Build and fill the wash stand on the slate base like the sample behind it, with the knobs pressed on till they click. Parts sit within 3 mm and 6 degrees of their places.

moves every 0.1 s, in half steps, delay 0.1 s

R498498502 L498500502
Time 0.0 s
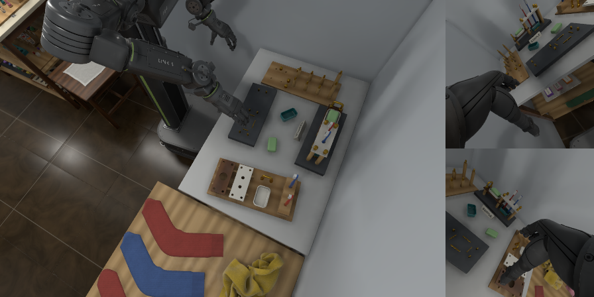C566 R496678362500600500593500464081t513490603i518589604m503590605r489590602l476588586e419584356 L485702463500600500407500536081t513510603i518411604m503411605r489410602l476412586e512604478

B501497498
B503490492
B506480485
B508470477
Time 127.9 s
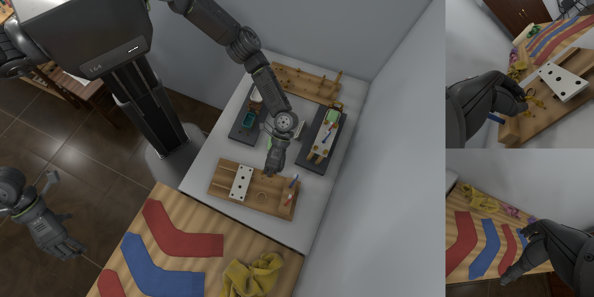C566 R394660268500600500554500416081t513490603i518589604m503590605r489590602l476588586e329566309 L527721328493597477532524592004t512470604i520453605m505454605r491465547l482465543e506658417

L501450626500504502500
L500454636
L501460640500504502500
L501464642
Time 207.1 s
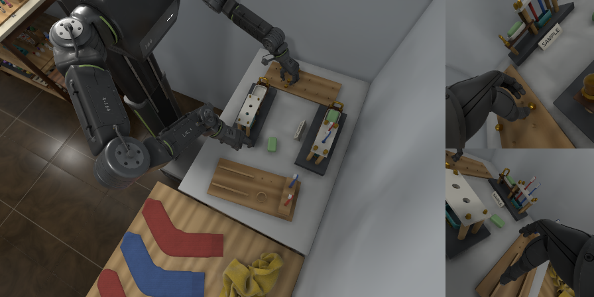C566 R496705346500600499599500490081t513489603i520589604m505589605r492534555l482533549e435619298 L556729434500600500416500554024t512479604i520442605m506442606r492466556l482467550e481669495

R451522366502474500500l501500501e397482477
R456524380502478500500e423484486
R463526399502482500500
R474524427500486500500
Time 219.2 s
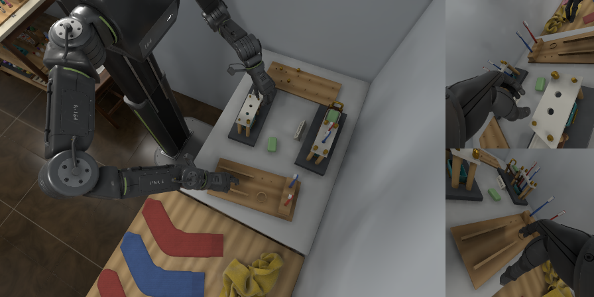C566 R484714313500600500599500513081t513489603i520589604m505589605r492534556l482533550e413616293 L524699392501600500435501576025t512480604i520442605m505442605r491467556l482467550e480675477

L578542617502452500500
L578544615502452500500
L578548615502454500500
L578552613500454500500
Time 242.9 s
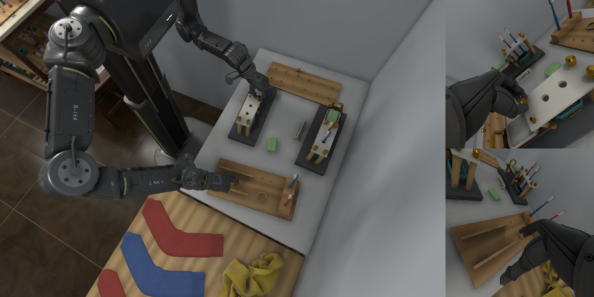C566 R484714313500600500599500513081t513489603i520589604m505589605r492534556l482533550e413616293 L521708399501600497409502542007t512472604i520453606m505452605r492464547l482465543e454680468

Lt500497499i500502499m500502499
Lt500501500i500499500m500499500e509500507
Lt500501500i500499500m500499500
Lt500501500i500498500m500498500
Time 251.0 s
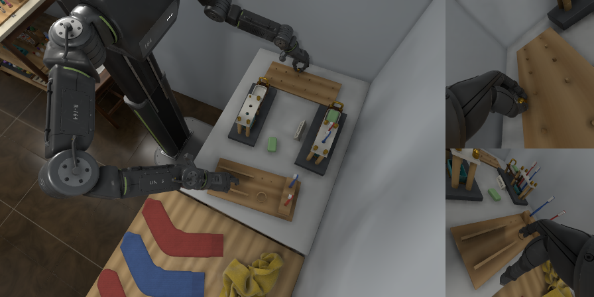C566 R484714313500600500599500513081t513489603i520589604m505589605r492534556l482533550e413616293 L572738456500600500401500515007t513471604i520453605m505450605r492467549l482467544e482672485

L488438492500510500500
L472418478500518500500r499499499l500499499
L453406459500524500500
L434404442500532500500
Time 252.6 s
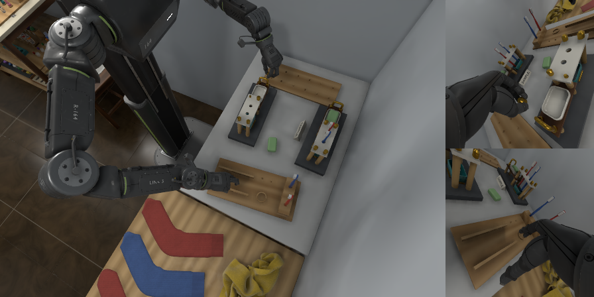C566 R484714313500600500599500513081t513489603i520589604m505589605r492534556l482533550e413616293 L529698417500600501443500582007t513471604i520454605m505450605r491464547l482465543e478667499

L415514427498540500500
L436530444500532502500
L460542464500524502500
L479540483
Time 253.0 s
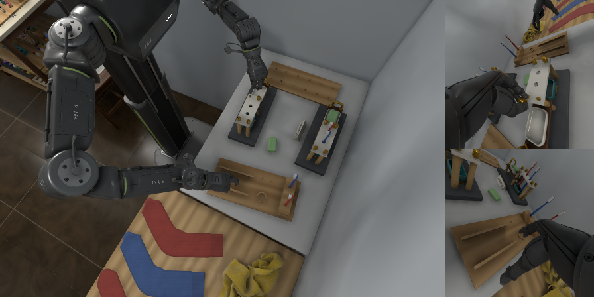C566 R484714313500600500599500513081t513489603i520589604m505589605r492534556l482533550e413616293 L515699404500600500465500594007t513471604i520454605m505450605r491464547l482465543e479669494

L491530495498508500500
L496516501
L498506502
L498502502
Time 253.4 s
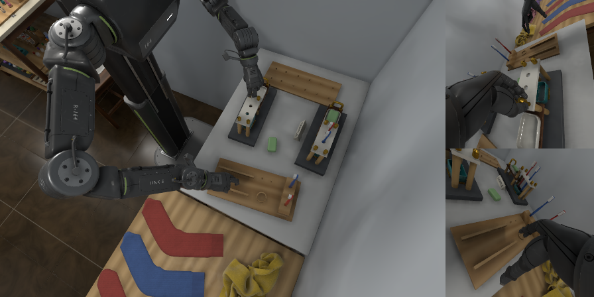C566 R484714313500600500599500513081t513489603i520589604m505589605r492534556l482533550e413616293 L513704402500600500471500596007t513471604i520454605m505450605r491464547l482465543e478670493

hold
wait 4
L501500504
hold
hold
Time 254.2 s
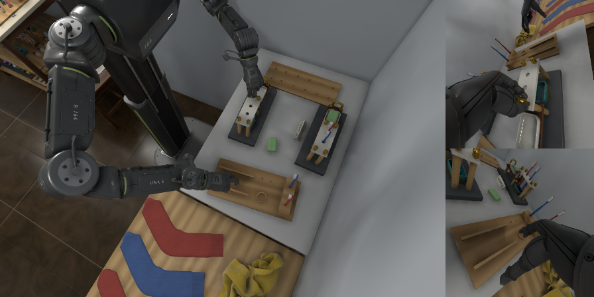C566 R484714313500600500599500513081t513489603i520589604m505589605r492534556l482533550e413616293 L513705402500600500471500596007t513471604i520454605m505450605r491464547l482465543e478670493

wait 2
L498500502498500500500
L498502502496500503500
L498506502
L498510502
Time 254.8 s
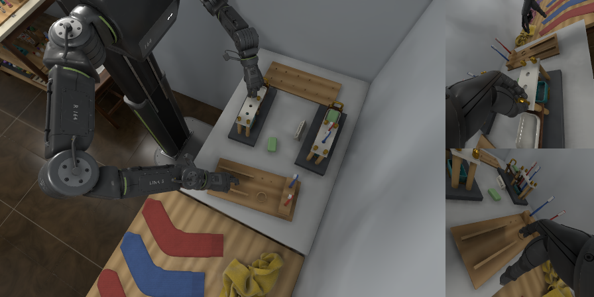C566 R484714313500600500599500513081t513489603i520589604m505589605r492534556l482533550e413616293 L513705402500600499471501596007t513471604i520454605m505450605r491464547l482465543e478670493

L498512502
L496512503
L498512502
L498512502
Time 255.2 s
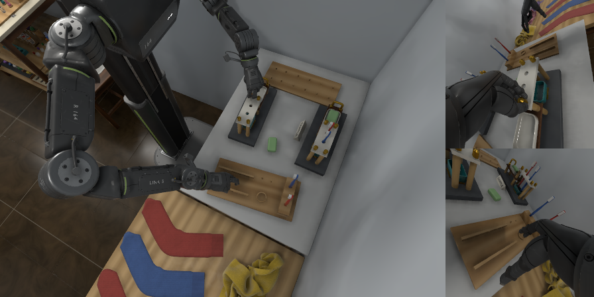C566 R484714313500600500599500513081t513489603i520589604m505589605r492534556l482533550e413616293 L513707402499600499471501596007t513471604i520454605m505450605r491464547l482465543e478670493

hold
L498504502
hold
L500500502
hold
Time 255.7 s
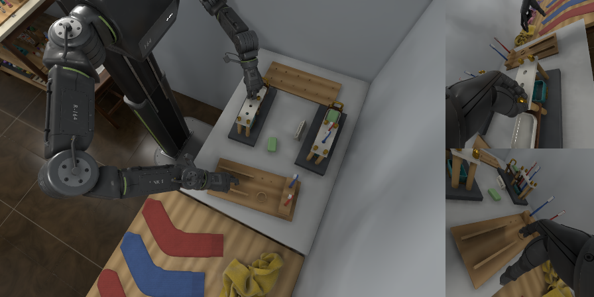C566 R484714313500600500599500513081t513489603i520589604m505589605r492534556l482533550e413616293 L512708402499600498471501596006t512471604i520454605m505450604r491464547l482465543e477670493

hold
L498500502
hold
hold
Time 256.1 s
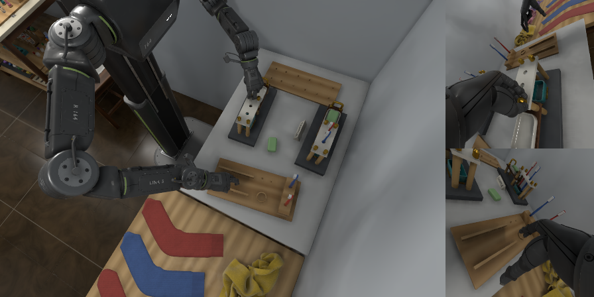C566 R484714313500600500599500513081t513489603i520589604m505589605r492534556l482533550e413616293 L513708402499600498471501596006t513471604i520454605m505450604r491464547l482465543e477670493

Lt500492498i499505499m500503499
Lt500498500i500501500m500501500
Lt500501500i500499500m500499500
Lt500501500i500498500m500499500
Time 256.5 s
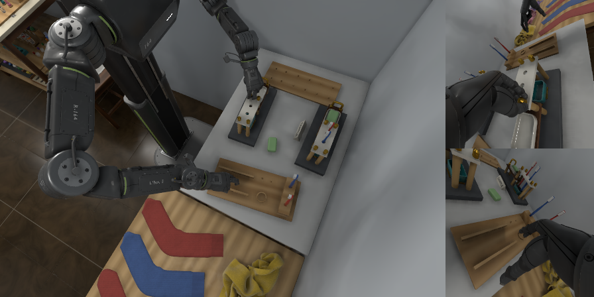C566 R484714313500600500599500513081t513489603i520589604m505589605r492534556l482533550e413616293 L512708402499600498471501596008t512472605i521453606m505450605r491464547l482465543e477670493

Lt500502500i500498500m500498500
Lt500502500i500497500m500497500
Lt501506500i500491500m500493500r500500501l500500501
Lt501505500i499489499r500501503l500501503
Li499490499m500497500
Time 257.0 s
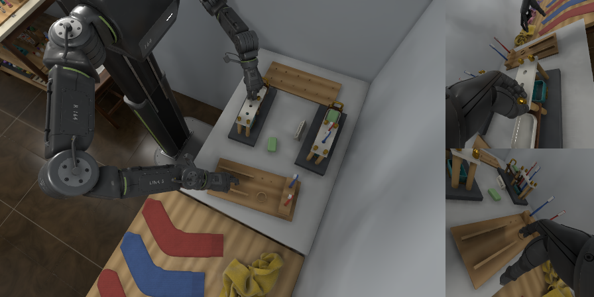C566 R484714313500600500599500513081t513489603i520589604m505589605r492534556l482533550e413616293 L512708402499600498471501596015t512475605i521449605m505445605r491464547l482465543e477670493

Lt500501500i499496500r500501505l501501504
Li500501501l500500503
Lr500500503
L498496502r500500502l500500501
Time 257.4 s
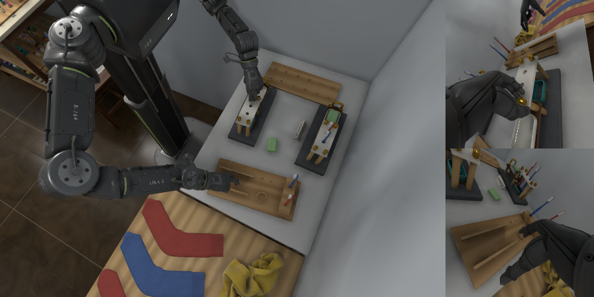C566 R484714313500600500599500513081t513489603i520589604m505589605r492534556l482533550e413616293 L513708402499600499471501596024t513478605i520441605m505442605r492466552l482466547e477670493

L498488502r500500502l500500501
L499476504
L500458502
L501446504l501500501
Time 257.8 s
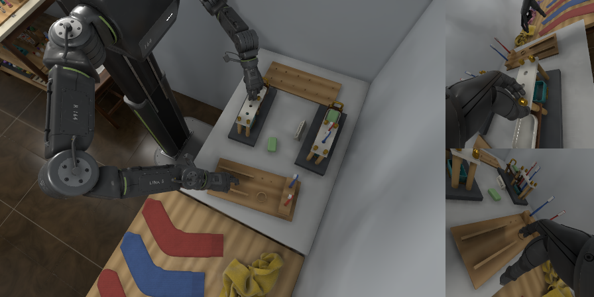C566 R484714313500600500599500513081t513489603i520589604m505589605r492534556l482533550e413616293 L512707402499600499471501596024t513478605i520443606m505442605r492466555l481466549e478670493

L504438513
L510438525
L516434538l500501500e543462539
L520436545t500503500i500497500m500497501e546452547
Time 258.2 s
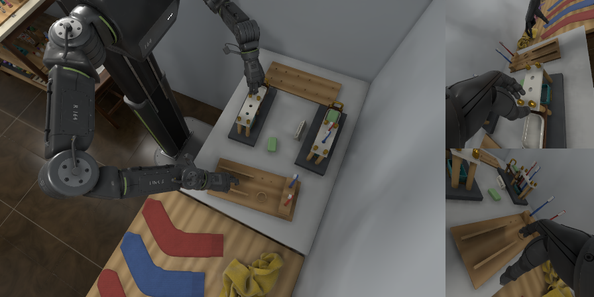C566 R484714313500600500599500513081t513489603i520589604m505589605r492534556l482533550e413616293 L513697404499600499471501596023t513478605i520443606m505442605r492466555l482466550e481668495

L519450541t500509500i500491500m500492501e537456542
L513468532t500514500i500486500m500487500
L507484517t500517500i500484500m500484500
L501494508t500518500i500483500m500483500
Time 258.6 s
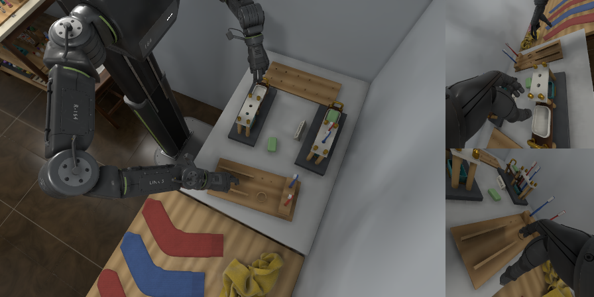C566 R484714313500600500599500513081t513489603i520589604m505589605r492534556l482533550e413616293 L517688410499600498471501596040t513486605i520434606m505435606r492466555l482467550e487661502

Lt500518499i500484499m500482500
Lt500513498m500487499
Li500494498
hold
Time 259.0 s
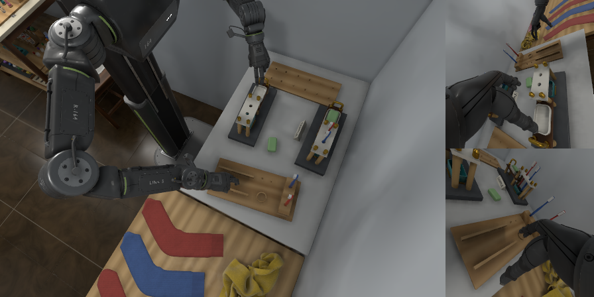C566 R484714313500600500599500513081t513489603i520589604m505589605r492534556l482533550e413616293 L517688411499600498471501596081t512508604i520413605m505413606r492466555l482467550e487660503

hold
hold
Lt502499501i500496499
Lt522486502i501490496m500495500r500500502l500500501
Lt545460494i502477488m500486497r499498521l500501509
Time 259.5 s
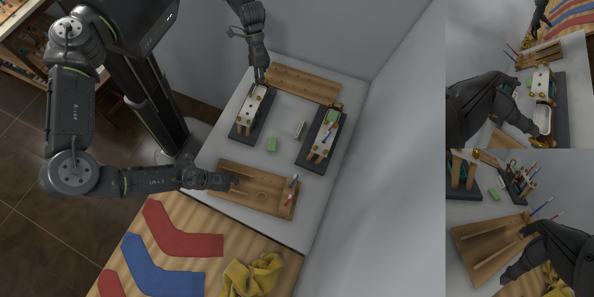C566 R484714313500600500599500513081t513489603i520589604m505589605r492534556l482533550e413616293 L517688411499600498471501596081t513511603i520413605m505411605r492466555l482467550e487660503

Lt547437478i502474483m499475492r496469544l495486532
Lt521426463i502477481m499469484r494425532l487453534
Lt490438465m499480487r495420506l484433512
Li500495494l488446490
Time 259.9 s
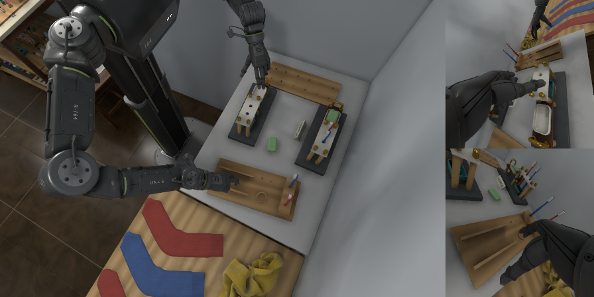C566 R484714313500600500599500513081t513489603i520589604m505589605r492534556l482533550e413616293 L517688411499600498471501596052t567449584i522386588m504384597r488434601l477452583e487660503

Lt490489493i499500500m499497496r500483488l496479489
Lt498504504i495514512m499509507r500500499l499497497
Lt496516510i492539522m499549517r501527512l501513508
Lt487526511i494564519m501580495r504567504l508543509
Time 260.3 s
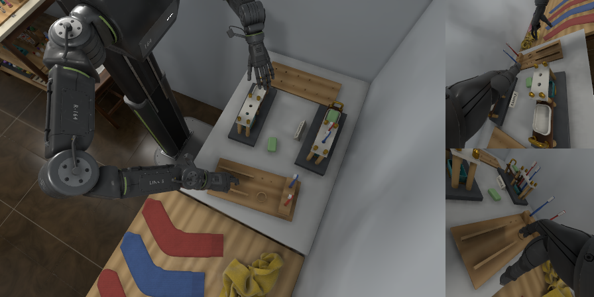C566 R484714313500600500599500513081t513489603i520589604m505589605r492534556l482533550e413616293 L517688411499600498471501596020t551418566i519391593m503382594r486386589l466403577e487660503

Lt476534503i497557507m502572466r506575470l514561486
Lt475532495i499534499m501537462r504549457l512548466
Lt482520494i500515497r502515470l510520470
Lt491510497l503503486
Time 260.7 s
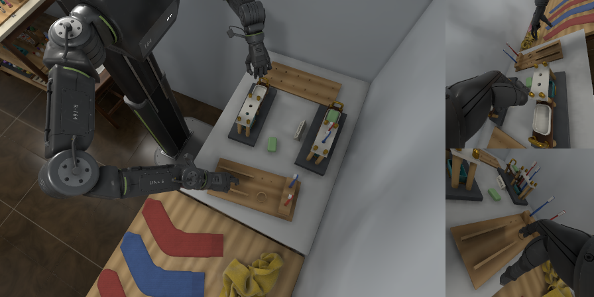C566 R484714313500600500599500513081t513489603i520589604m505589605r492534556l482533550e413616293 L517688411499600498471501596000t528451572i514452607m505462571r491465568l478465567e487660503

Lt497503498i501505499m500500495r500500495l501500495
L498498500t499501499i500503499r500500496l500500496
L495498493498496498500t499501499i500502499
L489500482496494499500t499501499i500501500
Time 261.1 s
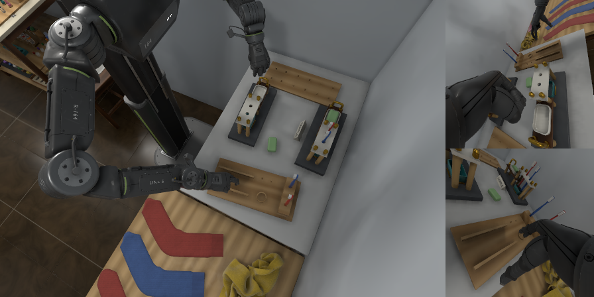C566 R484714313500600500599500513081t513489603i520589604m505589605r492534556l482533550e413616293 L517688411499600499471501596000t520461569i514459605m505463563r491466556l481468551e487660503

L479508461491490497500t498502499
L469516438487486496500i500501500
L458526416481480495500i500501500
L451532403477476494500
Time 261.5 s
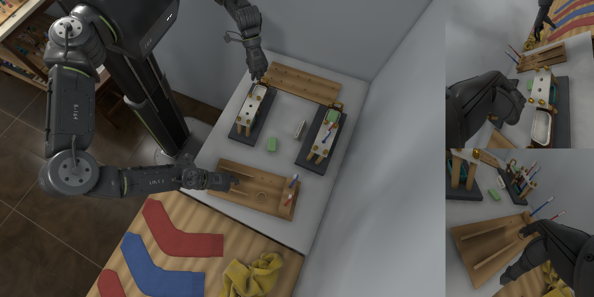C566 R484714313500600500599500513081t513489603i520589604m505589605r492534556l482533550e413616293 L515689405500600495467505594000t518463568i514459605m505463562r491466556l481468550e484665498

L446536395475472494500
L449538399475474494500
L453536411479478495500
L462532429483484495500
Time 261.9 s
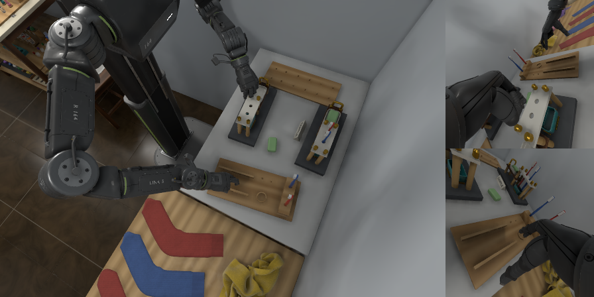C566 R484714313500600500599500513081t513489603i520589604m505589605r492534556l482533550e413616293 L507695388505598482453518587000t517463567i515460604m505463562r491466556l481468550e471675485

L474528454489488496500
L486524476491492497500
L494518491
L498512500
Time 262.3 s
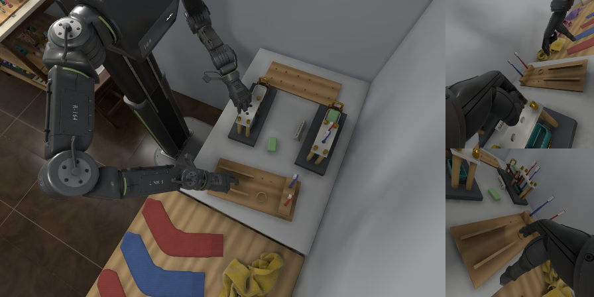C566 R484714313500600500599500513081t513489603i520589604m505589605r492534556l482533550e413616293 L502700378509596475447526581000t517463567i515460604m505463562r491466556l481468550e461678477

hold
hold
hold
L498504502
L496508503
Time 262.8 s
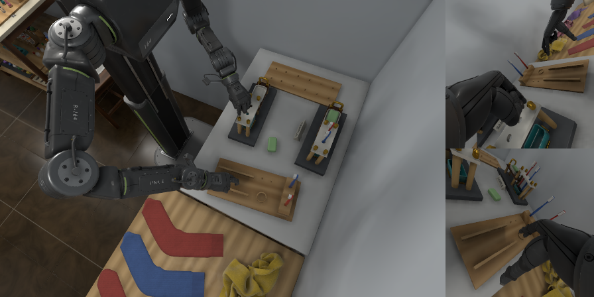C566 R484714313500600500599500513081t513489603i520589604m505589605r492534556l482533550e413616293 L502701377509596474447527580000t517463567i515460604m505463562r491466556l481468550e460678477

L496512503
L498514502
L498516502
L500520502
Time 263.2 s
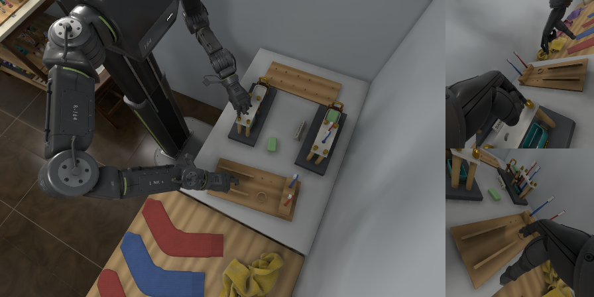C566 R484714313500600500599500513081t513489603i520589604m505589605r492534556l482533550e413616293 L501703377509596474447527580000t517463567i515460604m505463562r491466556l481468550e459678477

L498524502
L499532504
L499532504i500499500
L501534504
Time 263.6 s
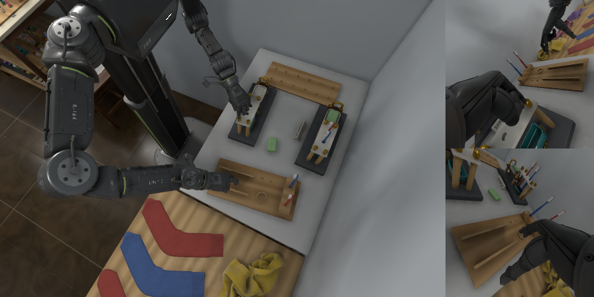C566 R484713313500600500599500513081t513489603i520589604m505589605r492534556l482533550e413616293 L501704377509596472447528580000t517463567i514460605m505463562r491466556l481468550e459678477

hold
hold
hold
hold
L500508502i500499500
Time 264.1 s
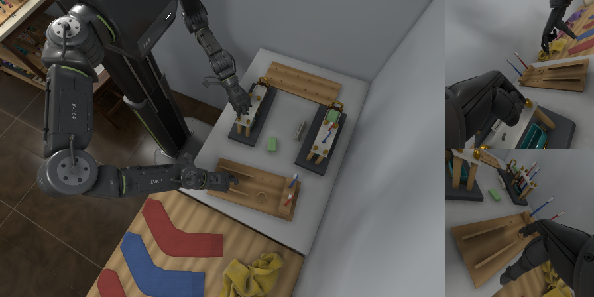C566 R484713313500600500599500513081t513489603i520589604m505589605r492534556l482533550e413616293 L501705377510595471447529579000t517463568i515460604m505463562r491466556l481468550e459678478

L502486502
L513472496507500503500
L525464490i500499500
L536468486504500501500i500499500
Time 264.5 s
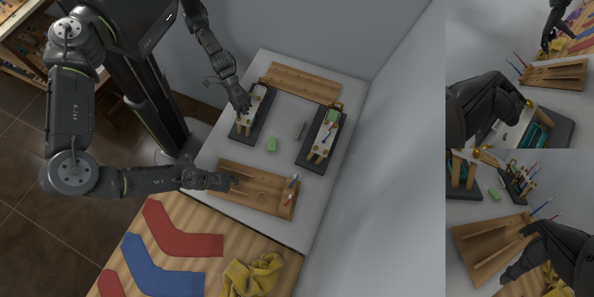C566 R484714313500600500599500513081t513489603i520589604m505589605r492534556l482533550e413616293 L502703377509596474446527580000t517464568i515462604m505463562r491466556l481468550e460678477

L542480485i500499500
L538496488502500502500t500499500i499500500
L527508491502500502500i499500500
L514512498i500499501
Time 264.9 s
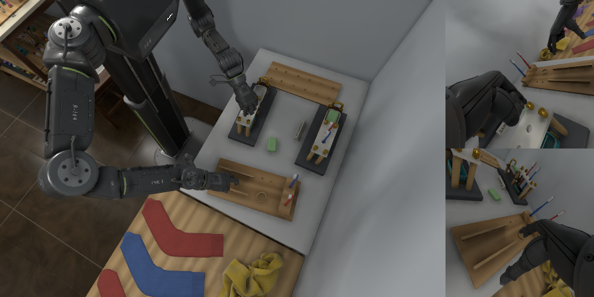C566 R484714313500600500599500513081t513489603i520589604m505589605r492534556l482533550e413616293 L508699374508597476446525581000t517464568i515463604m505463562r491466556l481468550e466679472

L504510501i500498501
hold
L496502503
hold
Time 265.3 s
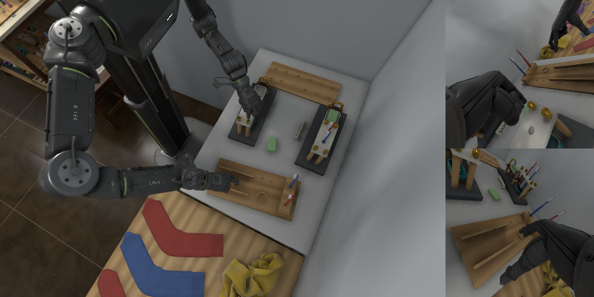C566 R484714313500600500599500513081t513489603i520589604m505589605r492534556l482533550e413616293 L510701373507597477446524581000t517463568i515460604m505463562r491466556l481468550e467678471

L498500502
hold
hold
L497502505
L494506503
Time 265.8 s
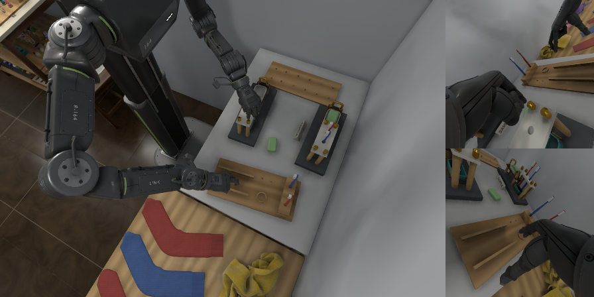C566 R484714313500600500599500513081t513489603i520589604m505589605r492534556l482533550e413616293 L510701373507597477446524581000t517463568i515460605m505463562r491466556l481468550e467678471

L494512503
L496516503
L499518504
L501520504
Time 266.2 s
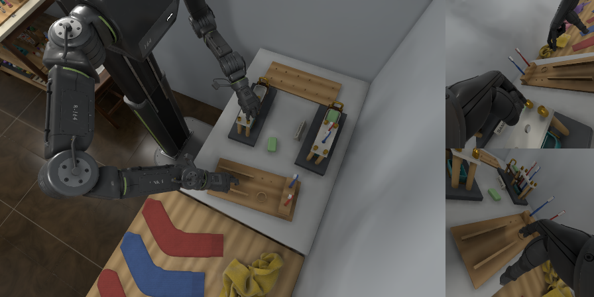C566 R484714313500600500599500513081t513489603i520589604m505589605r492534556l482533550e413616293 L509704373507597477446524581000t517463568i515460605m505463562r491466556l481468550e467679472

L500522502
L499530504i499499500
L499534504
Li499498501
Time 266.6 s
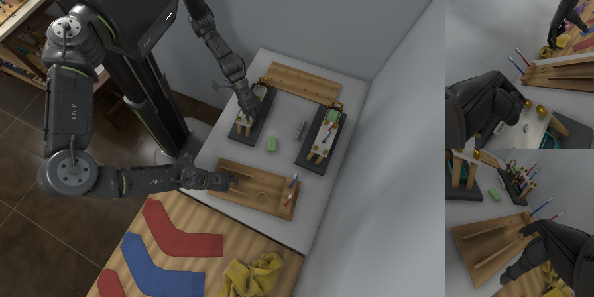C566 R484713313500600500599500513081t513489603i520589604m505589605r492534556l482533550e413616293 L509704373508596475446525581000t517463567i515461604m505463562r491466556l481468550e466678472

hold
L503532504
hold
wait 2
L503508504
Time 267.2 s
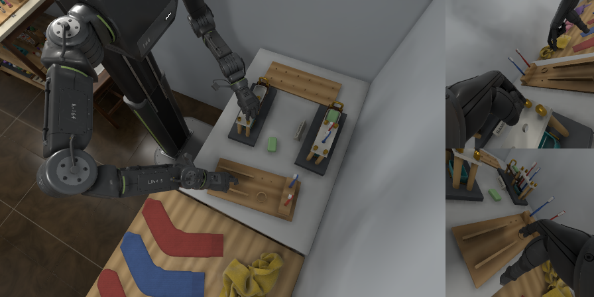C566 R484713313500600500599500513081t513489603i520589604m505589605r492534556l482533550e413616293 L509704373509596474447526580000t517463568i514460605m505463562r491466556l481468550e466678472

L503484506
L511474520504496501500
L519470541502492500500i500501500
L527474575500484500500
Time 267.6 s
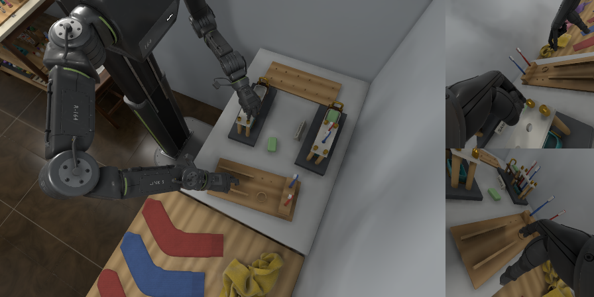C566 R485714313500600501599500513081t513489603i520589604m505589605r492534556l482533550e413616293 L511702375508597476445524580000t517463568i514459605m505463562r491466556l481468550e467679472

L533478600500478500500
L541484611500476498500
L542492605500476498500
L534500584500482498500
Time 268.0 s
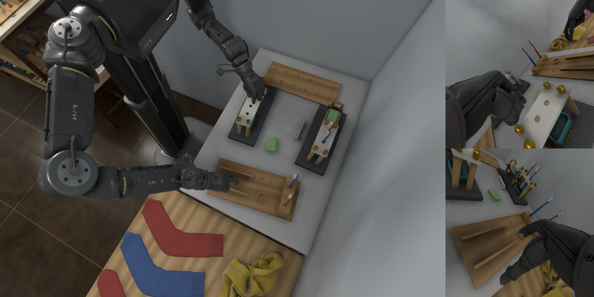C566 R484713313500600500599500513081t513489603i520589604m505589605r492534556l482533550e413616293 L516699390511597477436524573000t517463568i514460605m505463562r491466556l481468550e465677482

L524508559500486500500
L511512533
L505512515
hold
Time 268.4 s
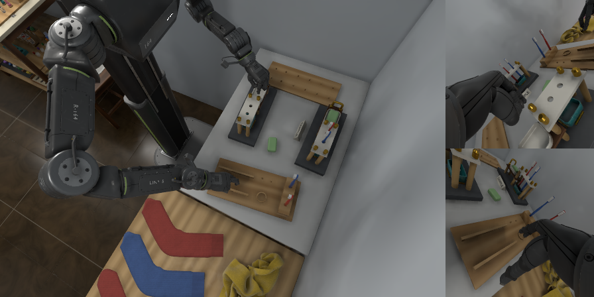C566 R484714313500600500599500513081t513489603i520589604m505589605r492534556l482533550e413616293 L521700400512597478431524568000t517463568i514460605m505463562r491466556l481468550e463674490

L498504502
hold
hold
hold
L498506502
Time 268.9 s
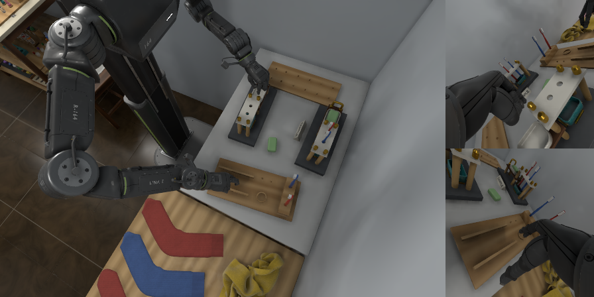C566 R484714313500600500599500513081t513489603i520589604m505589605r492534556l482533550e413616293 L521701400512597478431524568000t517463568i514460605m505463562r491466556l481468550e462674490

L498512502
L498516502
L498516502
L498518502
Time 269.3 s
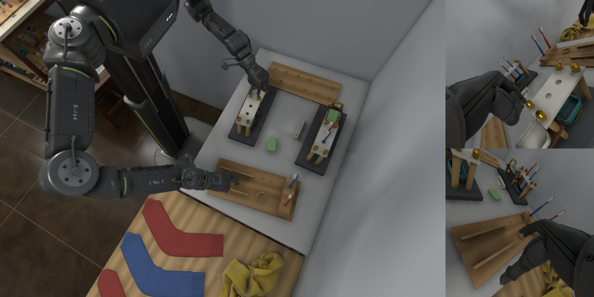C566 R484714313500600500599500513081t513489603i520589604m505589605r492534556l482533550e413616293 L521703400512597478431524568000t517463568i514460605m505463562r491466556l481468550e462674490

L498520502
L498524502
L499530504
L499532504
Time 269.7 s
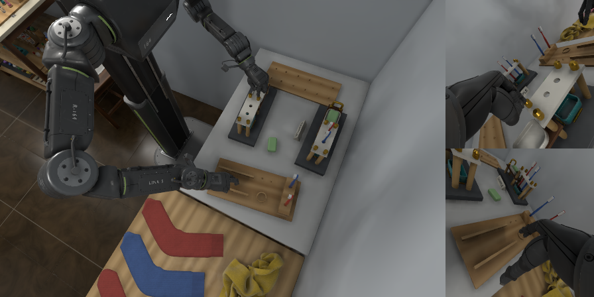C566 R484713313500600500599500513081t513489603i520589604m505589605r492534556l482533550e413616293 L521704400513596477431525568000t517463568i514459605m505463562r491466556l481468550e461674490

L501532504i500499500
hold
Li500501500
hold
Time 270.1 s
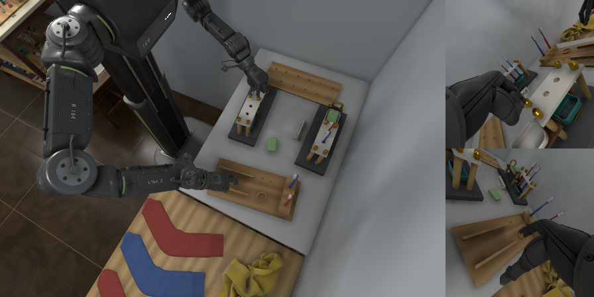C566 R484713313500600500599500513081t513489603i520589604m505589605r492534556l482533550e413616293 L520705400514596476431527568000t517463568i514460605m505463562r491466556l481468550e461674490

L501532504
hold
hold
L502508502
L500486502
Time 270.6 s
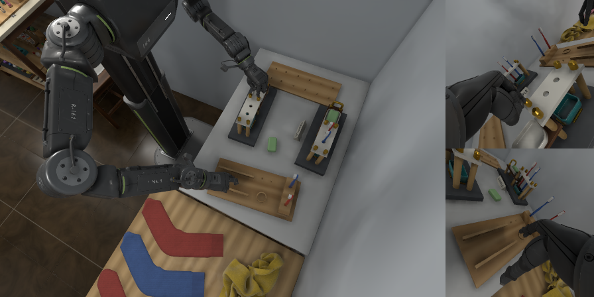C566 R484713313500600500599500513081t513489603i520589604m505589605r492534556l482533550e413616293 L520705400514596476431527568000t517463568i514459605m505463562r491466556l481468550e461674490

L495474505i500501500
L484466511i500501499
L464468518
L455478524
